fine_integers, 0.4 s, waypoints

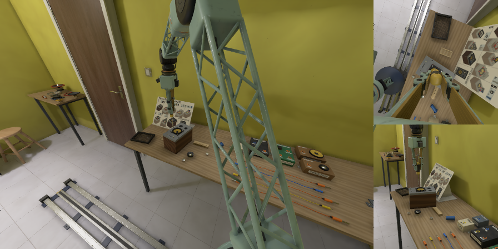R 861 -54 329, 0 0 -100, 81 -59 0, 30. Base. Head -24 32. Camera 62 174 722, 77 -34 -54, -40 -92 0
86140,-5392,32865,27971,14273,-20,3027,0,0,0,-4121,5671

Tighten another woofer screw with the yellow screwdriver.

85361,-4178,32865,21864,22625,-54,2207,-5,-1,3,-4117,5675
